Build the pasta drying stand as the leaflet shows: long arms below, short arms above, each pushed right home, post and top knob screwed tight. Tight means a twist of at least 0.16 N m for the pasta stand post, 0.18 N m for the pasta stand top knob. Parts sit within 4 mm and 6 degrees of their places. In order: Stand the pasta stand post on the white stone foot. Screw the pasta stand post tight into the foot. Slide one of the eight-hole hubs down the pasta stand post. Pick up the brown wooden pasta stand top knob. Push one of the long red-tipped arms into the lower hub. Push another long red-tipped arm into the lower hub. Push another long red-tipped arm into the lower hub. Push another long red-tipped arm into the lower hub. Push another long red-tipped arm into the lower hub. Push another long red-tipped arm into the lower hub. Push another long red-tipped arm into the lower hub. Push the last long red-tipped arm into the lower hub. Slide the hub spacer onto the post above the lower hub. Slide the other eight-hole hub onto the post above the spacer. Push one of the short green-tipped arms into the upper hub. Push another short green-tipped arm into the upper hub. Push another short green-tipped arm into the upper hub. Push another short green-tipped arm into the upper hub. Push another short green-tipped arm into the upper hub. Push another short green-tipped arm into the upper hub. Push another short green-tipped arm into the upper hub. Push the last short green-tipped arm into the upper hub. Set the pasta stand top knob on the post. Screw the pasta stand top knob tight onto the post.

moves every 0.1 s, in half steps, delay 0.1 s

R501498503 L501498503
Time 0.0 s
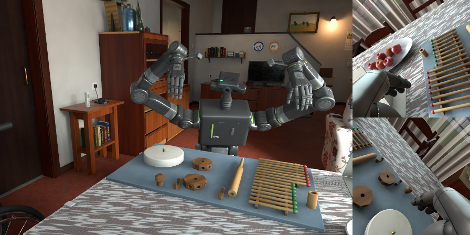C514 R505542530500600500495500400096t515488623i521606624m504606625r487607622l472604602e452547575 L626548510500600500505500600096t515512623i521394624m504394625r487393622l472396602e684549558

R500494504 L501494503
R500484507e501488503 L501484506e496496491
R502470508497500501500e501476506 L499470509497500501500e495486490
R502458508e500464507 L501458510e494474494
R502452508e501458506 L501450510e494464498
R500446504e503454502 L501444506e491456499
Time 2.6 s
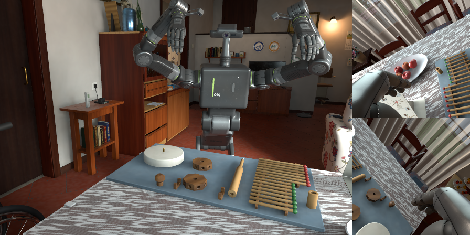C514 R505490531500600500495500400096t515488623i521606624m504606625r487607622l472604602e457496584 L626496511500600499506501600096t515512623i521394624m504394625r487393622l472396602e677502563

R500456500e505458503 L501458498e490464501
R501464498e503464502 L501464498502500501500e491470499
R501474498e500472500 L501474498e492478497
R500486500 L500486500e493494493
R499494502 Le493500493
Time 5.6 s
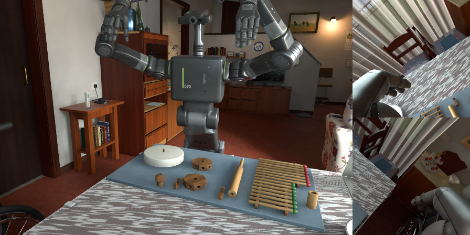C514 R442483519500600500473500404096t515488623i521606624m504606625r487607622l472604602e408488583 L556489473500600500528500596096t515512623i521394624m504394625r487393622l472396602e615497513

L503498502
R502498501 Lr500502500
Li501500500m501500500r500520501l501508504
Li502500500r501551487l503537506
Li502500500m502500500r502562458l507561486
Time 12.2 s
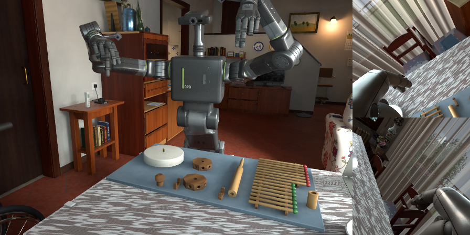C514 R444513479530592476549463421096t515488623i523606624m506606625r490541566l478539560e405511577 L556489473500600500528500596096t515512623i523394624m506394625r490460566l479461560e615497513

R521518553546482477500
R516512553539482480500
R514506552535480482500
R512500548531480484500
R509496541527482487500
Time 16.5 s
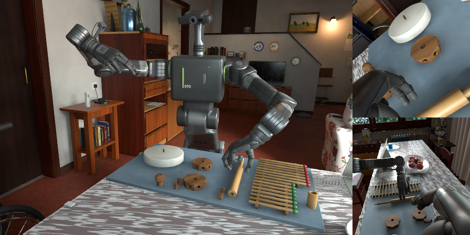C514 R450515503552576538566492426096t515488623i523606624m506606625r490541566l478539560e408514572 L560600461500600500594500465046t515483624i524423625m506423625r490460566l478461560e616551517

hold
hold
hold
L501496503
L501494503
L501494503
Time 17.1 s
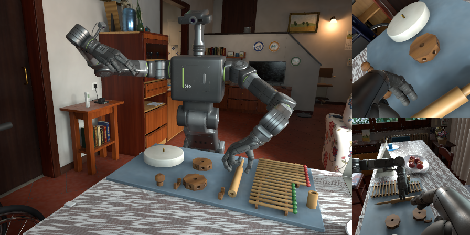C514 R450515503552576538566492426096t515488623i523606624m506606625r490541566l478539560e408514572 L560600461500600500593500464046t515483624i524423625m506423625r490460566l478461560e616551516

hold
hold
hold
L501512503
L498524503500498500500
L498534503
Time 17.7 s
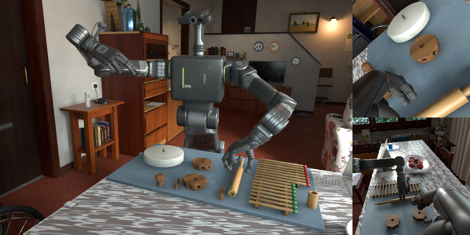C514 R450515503552576538566492426096t515488623i523606624m506606625r490541566l478539560e408514572 L559601461500600500593500464046t515483624i524423625m506423625r490460566l478461560e616552517

L498532503
L501528503
L501522503
L501514503
hold
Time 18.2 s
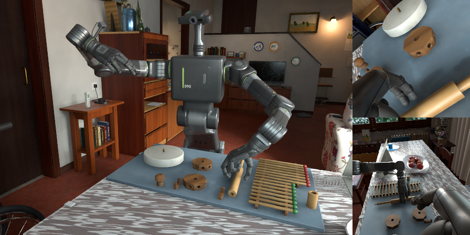C514 R450515503552576538566492426096t515488623i523606624m506606625r490541566l478539560e408514572 L559608461500600500594500465046t515483624i524423625m506423625r490460566l478461560e614554517

hold
hold
Lt500495500i500504500m500504500
hold
Li500504500m500504500
Lt500497500i500504500m500504500
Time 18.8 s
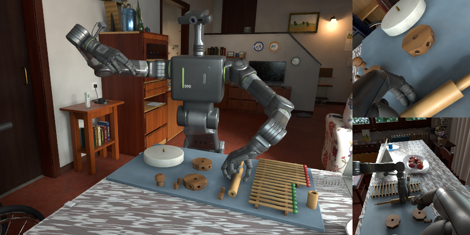C514 R450515503552576538566492426096t515488623i523606624m506606625r490541566l478539560e408514572 L559609461500600500594500465038t515479624i524427625m506427625r490460566l478461560e614554517

Lt500497500i500504500m500504500
Li500504500m500504500
Lt500497500i500504500m500504500
Lt500497500i500504500m500504500
Lt500497500i500504500m500504500
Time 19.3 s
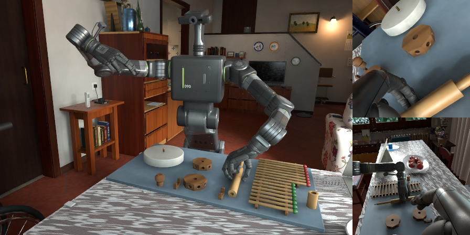C514 R450515503552576538566492426096t515488623i523606624m506606625r490541566l478539560e408514572 L559609461500600500594500465029t515476624i524432625m506432625r490460566l478461560e614554517

Lt500497500i500504500m500504500
Lt500501500i500499500m500499500
Lt500495499i500501499m500501499r500500499l501500499
Lt501489498i499504499m500504499r500500497l501500497
Lt501486497i499506499m500507498
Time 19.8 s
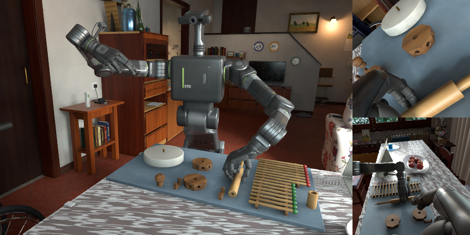C514 R450515503552576538566492426096t515488623i523606624m506606625r490541566l478539560e408514572 L559609461500600500594500465025t515473624i524434625m506434625r490460565l479461559e614554517

L501486503i499506499r500500497l501500497
L501464503t501487497i499508498m500508497r500500497l501500497
L494438501503496502500
L486416503508490503500r500500497l500500498e508470488
L463408510517478506500r500500497l500500498e501472487
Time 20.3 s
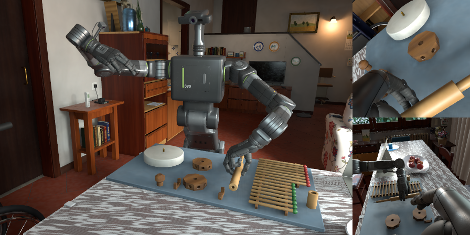C514 R450515503552576538566492426096t515488623i523606624m506606625r490541566l478539560e408514572 L557597461499600503595502469023t515473624i524435625m507435625r491460560l479461554e616551517

L434404522528462508500e495480490
L407414538539450513500t501486496i499506498r499499498l500499498e490498496
L392430550542446515500e493510503
L389448560542448520500e501524510
L386456567540448523500r500499499l500499499
